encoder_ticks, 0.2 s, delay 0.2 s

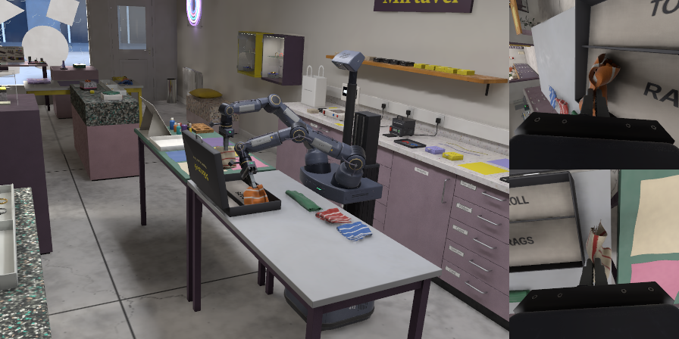R joints 13 44 24 54 -36 87 8, 600 -294 1041, 0 0 -100, 0 -100 0, 3. L joints -29 76 -12 43 -47 95 34, 608 100 940, 1 73 -69, 0 -69 -73, 4. Torso joints 517. Base. Camera 1657 2207 1774, -43 -85 -30, -90 44 4
2193,2545,2318,2663,1635,3042,2137,3,1713,2910,1910,2541,1515,3126,2433,4,517,0,0,2048

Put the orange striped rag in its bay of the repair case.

2191,2545,2318,2664,1634,3042,2139,0,1708,2987,1925,2461,1536,3138,2448,0,517,0,0,2048
